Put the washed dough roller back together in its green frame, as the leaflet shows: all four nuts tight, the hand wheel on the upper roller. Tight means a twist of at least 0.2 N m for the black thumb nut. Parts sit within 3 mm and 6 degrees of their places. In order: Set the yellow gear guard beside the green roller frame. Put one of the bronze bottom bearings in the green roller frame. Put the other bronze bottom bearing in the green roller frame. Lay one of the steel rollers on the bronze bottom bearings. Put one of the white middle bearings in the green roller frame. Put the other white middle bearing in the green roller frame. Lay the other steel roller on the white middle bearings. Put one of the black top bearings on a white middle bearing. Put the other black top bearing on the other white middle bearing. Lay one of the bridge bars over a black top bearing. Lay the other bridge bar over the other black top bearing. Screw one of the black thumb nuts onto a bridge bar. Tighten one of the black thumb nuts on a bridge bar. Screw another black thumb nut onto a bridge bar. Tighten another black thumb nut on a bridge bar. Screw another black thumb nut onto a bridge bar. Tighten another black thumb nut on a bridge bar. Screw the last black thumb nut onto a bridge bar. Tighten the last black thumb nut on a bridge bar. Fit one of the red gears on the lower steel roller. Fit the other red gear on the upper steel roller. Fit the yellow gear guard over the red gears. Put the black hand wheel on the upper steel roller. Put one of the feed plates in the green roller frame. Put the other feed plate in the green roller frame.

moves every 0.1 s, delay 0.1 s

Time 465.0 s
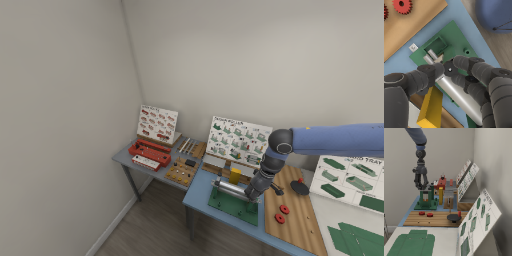C534 R581663337501600501404501474011t500483676i515517677m485516678e666532289

R498498498499547500500e503508498
R498498498500547500500
R497498498500547500500e505508496
R497498498500548500500
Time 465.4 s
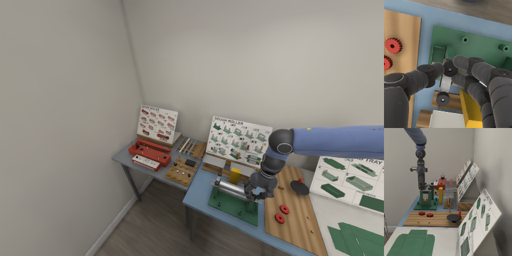C534 R582663337501600501406500535011t500483676i515517677m485516678e666534288

R497498499500547500500e504507497
R497498499500546500500i500487495m500480492
R497498500499544500500i500488495m500474489e502506499
R499499501499541500500i500492497
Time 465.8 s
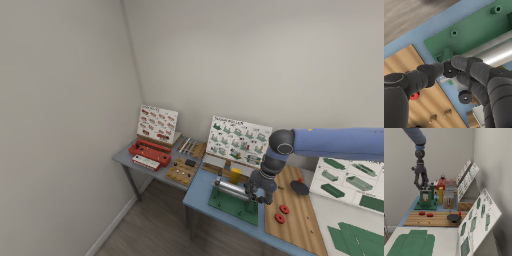C534 R580663336500600501448499586014t500482676i515511675m485527681e668537288

R502499502500536499500i500495498m500472489
R506500502500530498500
R509500502499525498500e502501498
R511500501499519498500e501498498
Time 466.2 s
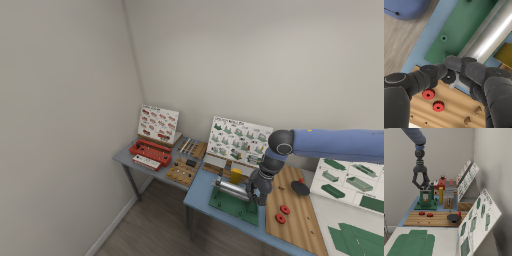C534 R579663336498600501491499600006t500488674i515504672m485530682e670541288

R513500500500512497500i500499500m500469489
Rt500511496i500501501m500472490
Rt500510496i500500501m500471490
Rt500511496i500499500
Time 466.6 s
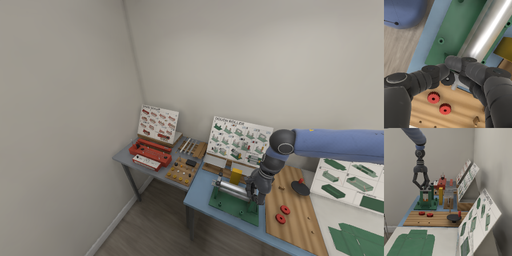C534 R578663337496600501500499600003t500491673i515505673m485529682e671541287

Rt500512495i500497499m500469489
R515501498t500513494
Rt500514493i500496498m500468488
hold
Rm500467488
hold
R515501498499505495500t500513494
hold
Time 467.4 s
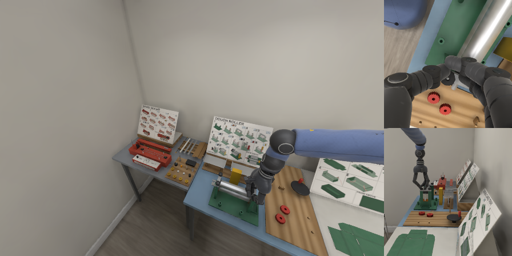C534 R578663337496600501500499600002t500492673i515504673m485529682e671541286

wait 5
Rt500510495
Ri500496499
hold
hold
Ri500496498
hold
Rt500509494i500497498
hold
Ri500497499
hold
hold
Ri500497499
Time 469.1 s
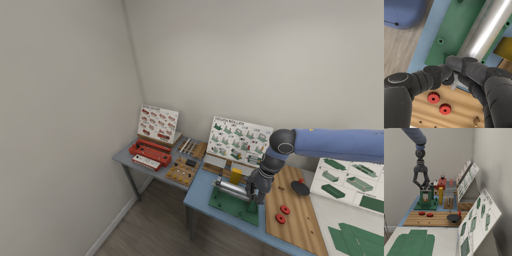C534 R578663337496600501501499600000t500494671i515506673m485528682e671540286

Rt500508496
hold
hold
Rt500508495i500498499
hold
hold
Rt500508496
hold
Rt500507496
hold
hold
hold
hold
Ri500499500
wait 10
Rt500506496
hold
hold
Rt500507496
hold
R513501496499504496500
R509501497499503497500
R505500497499502497500
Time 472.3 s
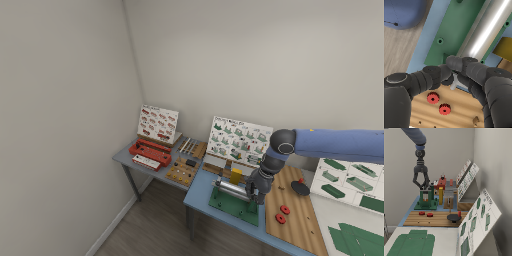C534 R578663337496600501501499600000t500494670i515506673m485527682e671541286

R502500498500501498500
R500500498
R501500497499501498500t500506496
Ri500499499
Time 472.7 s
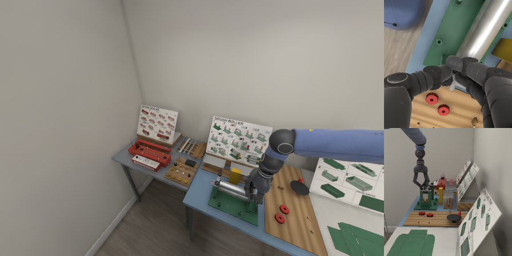C534 R576663338495600502500498600000t500496669i515506673m485522681e669541287

Rt500499500i500503501m500480492
Rt500493503i500507503m500486494
Rt500488506i500510505m500491497
Rm500491497
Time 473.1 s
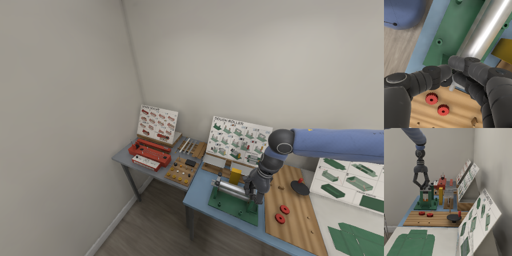C534 R576663337495600502500498600004t500490671i515513676m485521680e669541287

Rt500502500i500498499m500484494
Rt500507498i500494498
Rt500499500i500500499m500490495
Rt500486503i500511502m500500497
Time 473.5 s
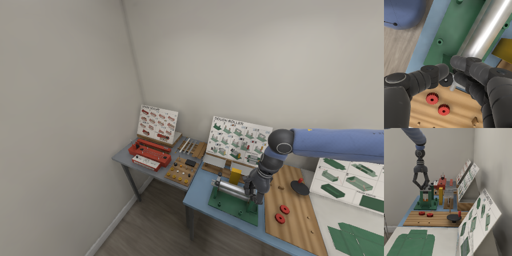C534 R576663338496600502500498600003t500491672i515512676m485521680e669541287

Rt500480504i500516502m500505498
Rt500483503i500512502m500505498
Rt500492502
Rt500499500i500502500m500501499
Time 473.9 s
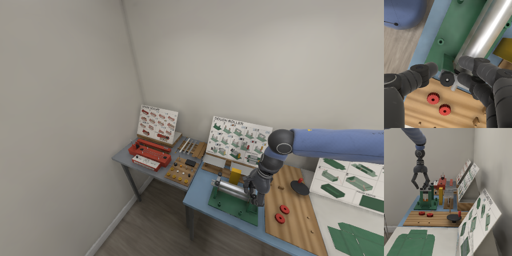C534 R577663337496600501500499600033t500471676i515527678m485527678e669541288

Rt500501500m500501500
Rt500502500i500499500m500499501
Rt500501500m500499500
Rm500499500
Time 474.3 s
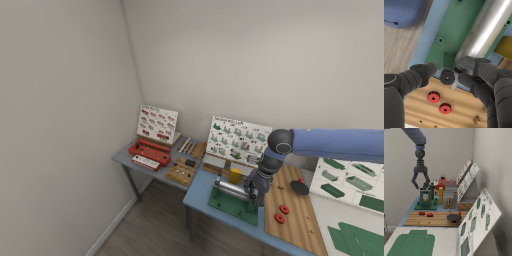C534 R577663337497600501501499600033t500472677i515527678m485527678e668541288

hold
R500499499
R504499498500502498500
R507499498
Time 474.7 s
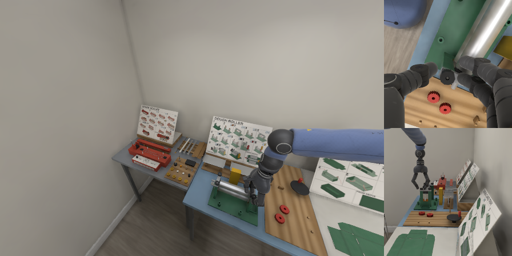C534 R578663337498600501502499600032t500472677i515526678m485527678e668540288

R507498498499502498500
R506498498499503498500
R503499499
R500499500500500499500
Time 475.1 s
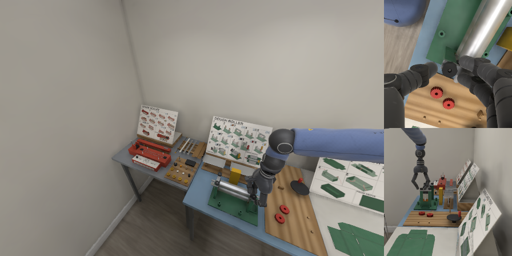C534 R581663336500600500505500600032t500472677i515526678m485527678e668540287

hold
hold
Rt500501500i500499500m500499500
Rt500505499i500496499m500497499
R499499499500494500500t500501500i500499500m500499500
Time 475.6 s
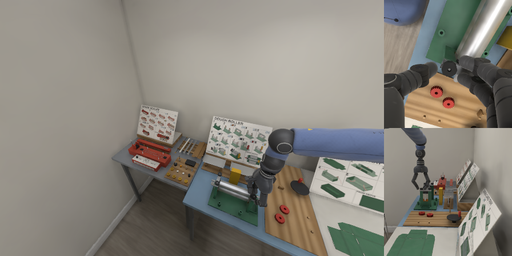C534 R581663337500600500505500600031t500473676i515526678m485526678e668540288

R499499499500480500500t500505499i500496499m500496499e501496498
R499498500500467500500t500499500i500501500m500500501
R499498500500462500500i500501500
R499499500500468500500t500498501
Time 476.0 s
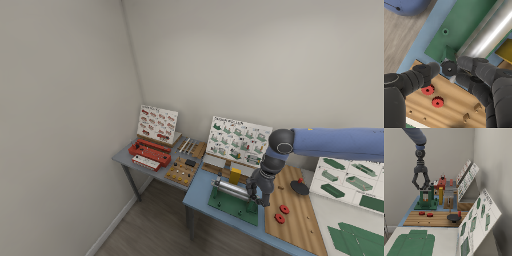C534 R581663337500600500470500595026t500475676i515524678m485524678e668538288

R500499500500483500500
R499499499
hold
R498499499501500499500
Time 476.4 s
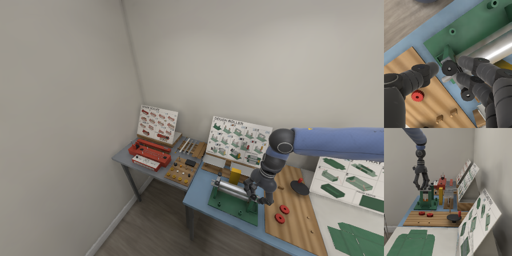C534 R581663337500600500450500586028t500474677i515525678m485525678e668538287

Re501498499
R499498500500500500500
R499498500
hold
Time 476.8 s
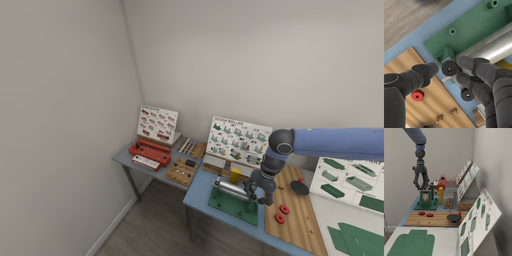C534 R581663337500600500449500586028t500474677i515525678m485525678e668537288

Rt500506500i500496501m500494500
R498500499
Rt500506500i500495500m500494500
R499500500t500506500i500494500m500494500
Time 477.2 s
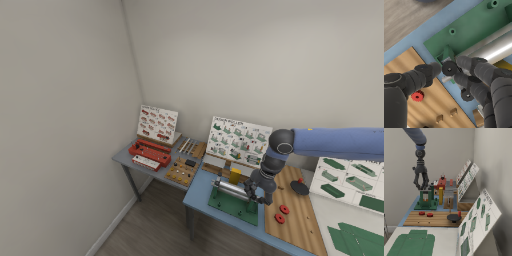C534 R581663337500600500450500586019t500479677i515521679m485520679e668538288

R499500500500506500500t500500499i500494500m500499500
R498500499500519500500t500500499i500498499
R498500499500530500500t500509497i500495498m500493498e502505498
R498500499500534500500t500518494i500490496m500486495
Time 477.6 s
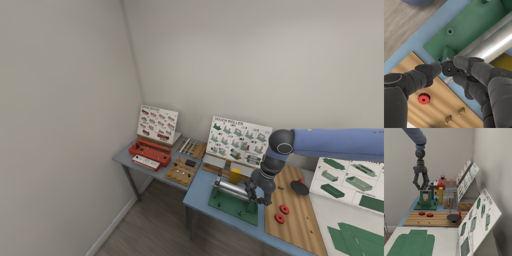C534 R581663337500600501466499594017t500479677i515517678m485519679e668539288

R498499500500530500500t500524490i500485494m500481493
R498499500500517500500m500483493
Ri500486494m500482493
hold
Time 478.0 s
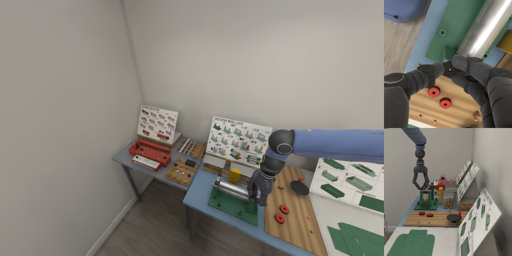C534 R581664337500600501499499600011t500482676i515515677m485517678e668540288

hold
R499499500500505500500
R499499500500509500500
R499499501499509500500
R499499501499507500500
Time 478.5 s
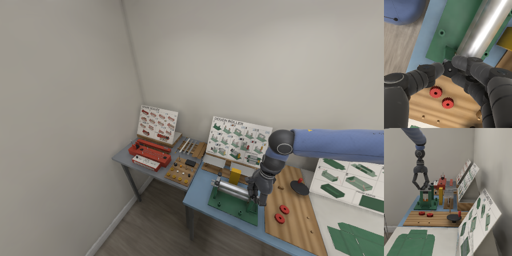C534 R581664336500600501505499600011t500482676i515515677m485517678e668541287

R499499500500505500500
R499499500
hold
hold
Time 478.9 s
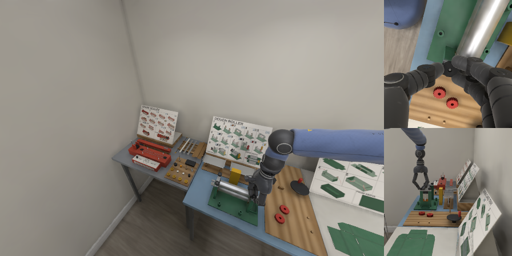C534 R581663337500600500511500599014t500480677i515515678m485518678e669541288

Rt500511496i500493498m500491497
Rt500499500i500499500m500499500
Rt500499500i500501500m500501500
Rt500498500i500503500m500503500
Rt500497500i500505500m500504500
Rt500493499i500509500m500508500
Rt500484499i500518500m500518500
Rt500486500i500518500m500521500
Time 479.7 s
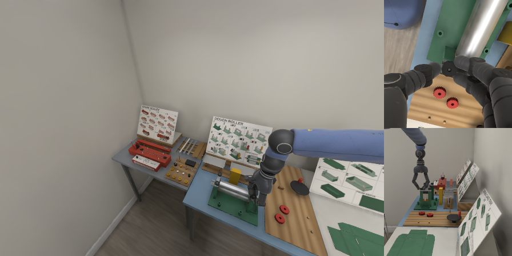C534 R581664337500600500512500599026t500474676i515522678m485523678e669541287

Ri500511500m500519499
Rm500512499
Rm500509500
hold
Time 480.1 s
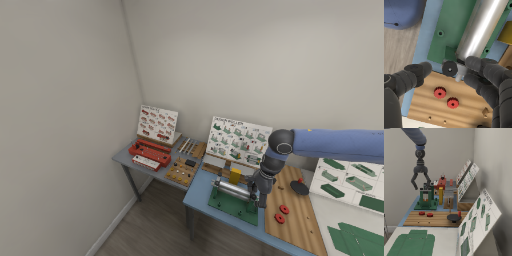C534 R581664336500600500512500599052t500463677i515536678m485538677e669541287

Rm500507501
Rm500506502
R499493501e500494498
R499481501m500505502
R506477500e503477489
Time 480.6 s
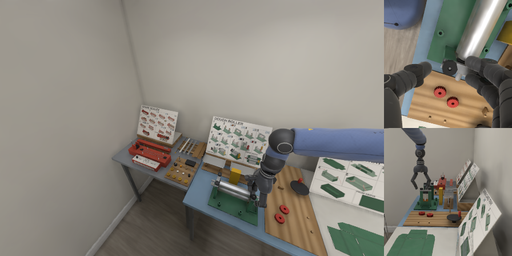C534 R581662337500600500512500599054t500463677i515536678m485542678e668540287

R520483499500501500500m500496500e506472481
R534495499500503500500m500494500e515486472
R542508500500503500500m500494499e520504469
R546517500500503500500e520512469
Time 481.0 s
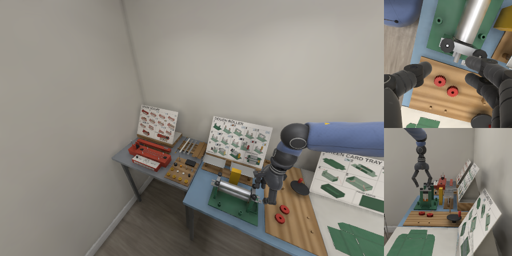C534 R592657337500600500515500599052t500463677i515536678m485539679e672530280

R546519501500503500500m500498500
R545518501500504499500e520523470
R544518500501504499500
R544519499501503499500
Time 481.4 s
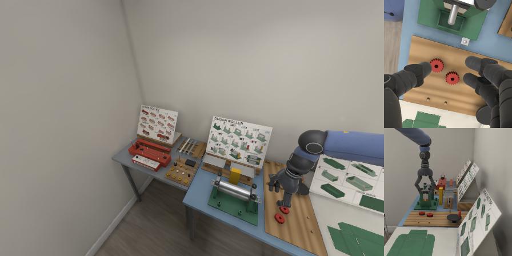C534 R614667338500600500520500598051t500463677i515536678m485536678e681539264

R545521499500503499500
R539524501500503499500e510515481
R530530501501502500500e506517488
R519531500501501499500e504516494
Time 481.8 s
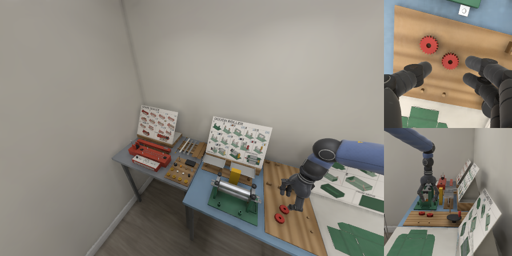C534 R630676338499600500524500597051t500463677i515536678m485536678e685544258

R509527499501501499500
R502516499
R499506500
hold
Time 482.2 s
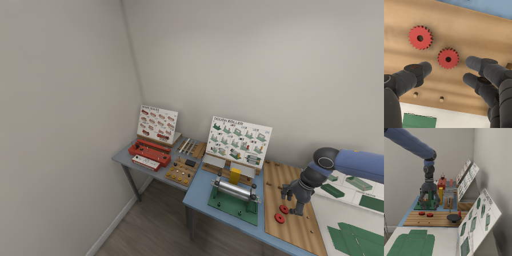C534 R634687338500600500525500597051t500463677i515536678m485536678e686550257

hold
hold
R500508499
R500518498
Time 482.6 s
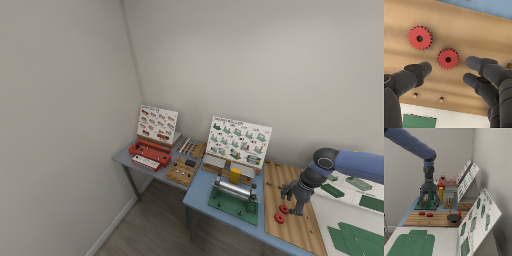C534 R634687338500600501525499597051t500463677i515536678m485536678e686550257

R500523498
R499523499e498512506
R499518499e498509505
R498512499
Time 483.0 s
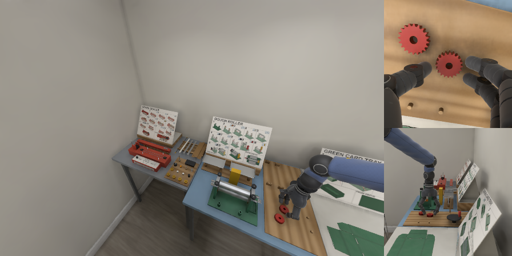C534 R635698338500600500525500597051t500463677i515536678m485536678e685557259

R498506499
hold
hold
Rt500504500i500496500m500496500
Rt500505500m500495500
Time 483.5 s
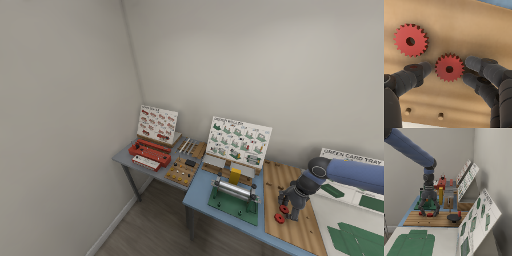C534 R635700338500600501525499597051t500462677i515536678m485536678e685557259

Rt500505500i500496500m500495500
Rt500505500i500496500m500495500
Rt500505500i500496500m500495500
Rt500505500i500496500m500495500
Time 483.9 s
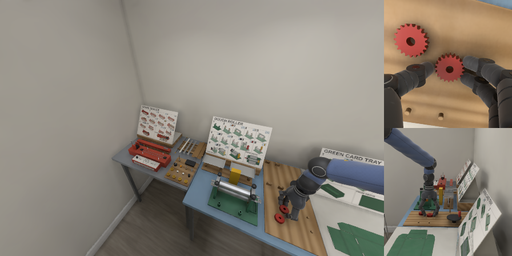C534 R635700338500600500525500597041t500467677i515531678m485530678e685557259

Rt500505500i500496500m500495500
Rt500505500i500496500m500495500
Rt500501499i500501500m500499500
Rt500510497i500495499m500494498
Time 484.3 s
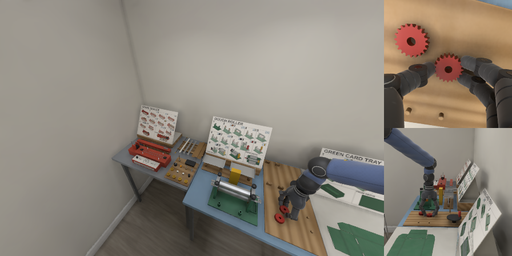C534 R635700338500600500525500597035t500469677i515528678m485526678e685557260

Rt500518494i500488497m500488496
Rt500523492i500483495m500484495
hold
Rt500522492i500483494m500482494
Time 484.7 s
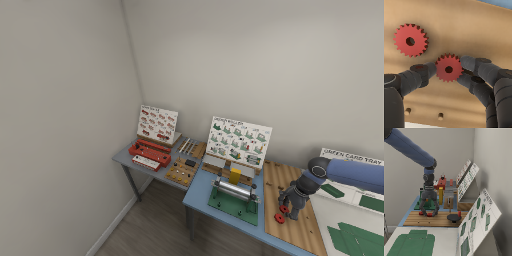C534 R635700338500600501525499597032t500472676i515527678m485526678e685557259

hold
hold
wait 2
R499498499
R499490499
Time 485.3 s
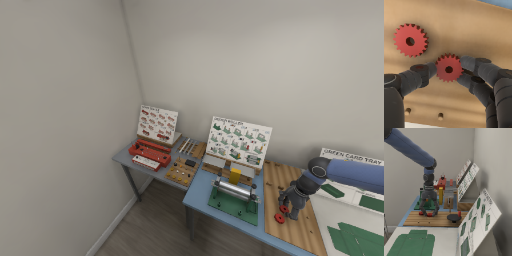C534 R635700338500600501525499597031t500472676i515527677m485525678e685557259

R499482500
R498477500
R498479499
R499486500
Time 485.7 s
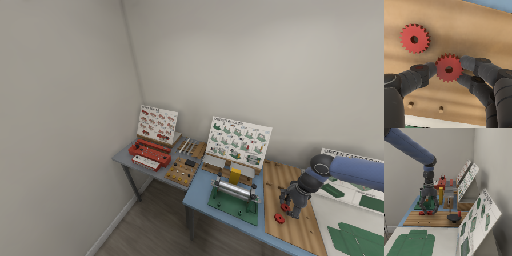C534 R635694338500600501525499597031t500472676i515527677m485525678e685555257

hold
hold
hold
R494497498502501507500
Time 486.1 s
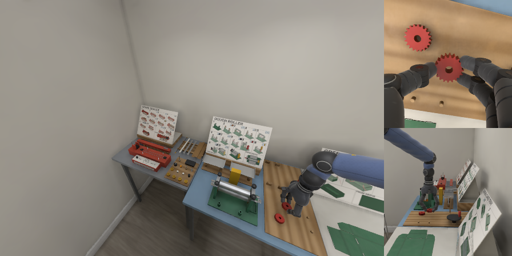C534 R635691338500600501525499597031t500472676i515527677m485525678e686553257

R489495498505501514500e512508466
R485494497508501521500e515512452
R482493498510501526500
R480494498512501529500
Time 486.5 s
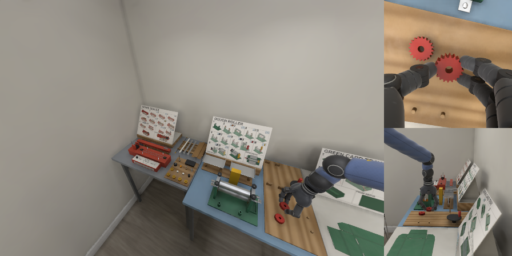C534 R630690337482598507526498597031t500472676i515527677m485525678e690556245

R479493498513502530500
R479494498513502530500e506528452
R480494498513502530500e503528461
R479494499514502531500e500532465
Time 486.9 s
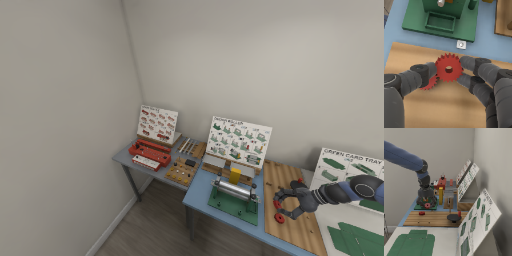C534 R620687337445580522530494595031t500472676i515527677m485525678e694566224

R479495498514502530500e498534474
R481496497513502528500e497530485
R482497498512502525500
R483497498511502523500
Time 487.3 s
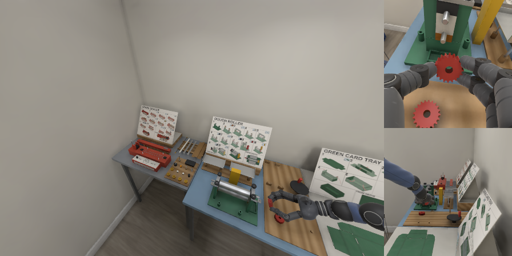C534 R611685338418546535535491593031t500472676i515527677m485525678e693578214

R483499498510502523500
R483501498510502522500e491539505
R486507498509502517500e490537509
R490512499507501512500e489537507
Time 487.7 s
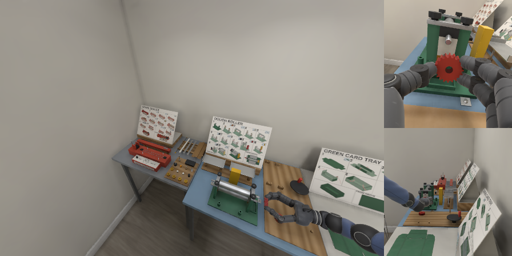C534 R604684337409513540539491592031t500472676i515527677m485525678e691592214

R493510498504501507500e492526503
R497504498
hold
R498499500500500501500
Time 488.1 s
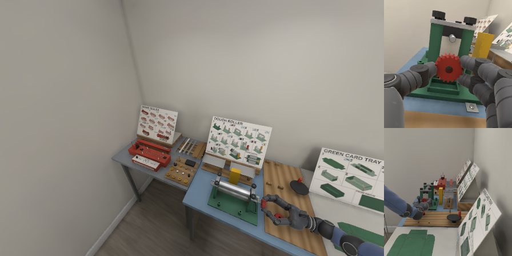C534 R602688337409500541541489591031t500472676i515527677m485525678e688601216

hold
hold
hold
hold
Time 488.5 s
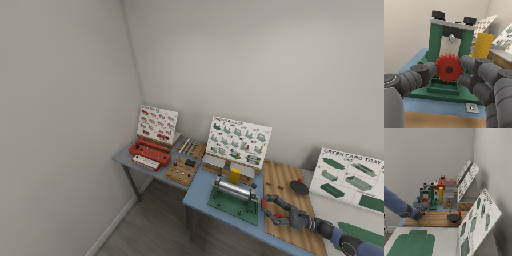C534 R601688337409500541541490591031t500472676i515527677m485525678e688602216

R499498499
hold
R499498499
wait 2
R495499501
R492499503500500499500
R491500504
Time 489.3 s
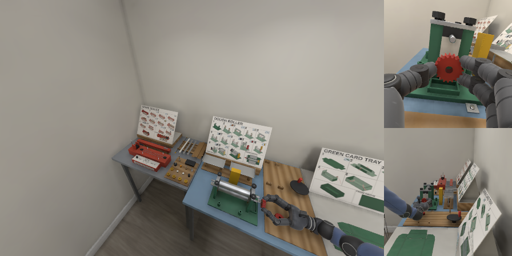C534 R601687337409500541541490591031t500472676i515527677m485525678e688602216

R492500503
R492499502
R493498502
R494498502
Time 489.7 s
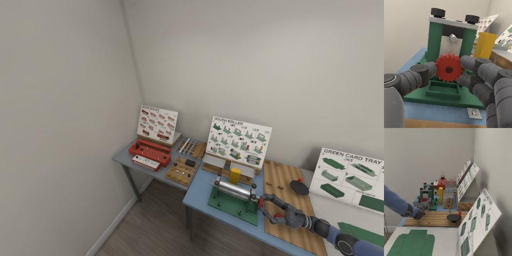C534 R598688338409500541541489591031t500472676i515527677m485525678e688602217

R494499502
hold
hold
hold
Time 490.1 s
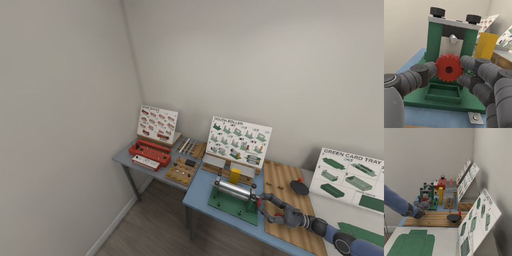C534 R596688339409500541541489591031t500472676i515527677m485525678e687603218

R493498502
R488498504
R487499504
R490499503
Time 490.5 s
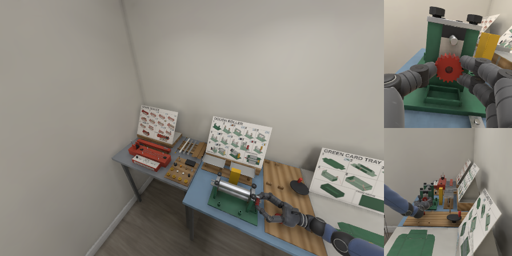C534 R594688340409500541541489591031t500472676i515527677m485525678e687604219

R494498502
R497498500
hold
Rt500521493
hold
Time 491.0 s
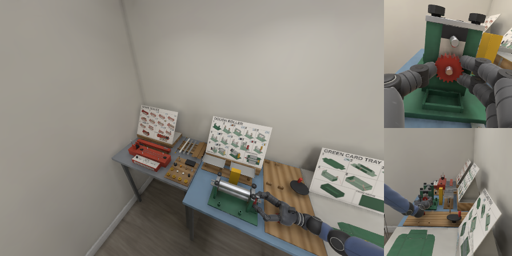C534 R591688341409500541541489591031t500472676i515527677m485525678e687604220

Rt500516495i500487496m500486496
Rt500505499i500495499m500495499
Rt500499500i500501500m500501500
Rt500498500i500502500m500502500
Rt500497500i500503500m500503500
Rt500497500i500504500m500504500
Rt500493500i500506500m500509500
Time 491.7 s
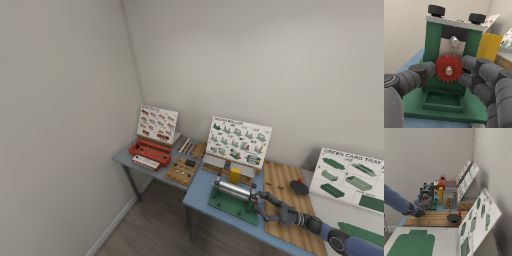C534 R591688341409500541541489591037t500469677i515529678m485528678e687604220

Rt500495500m500507500
hold
Ri500502500
hold
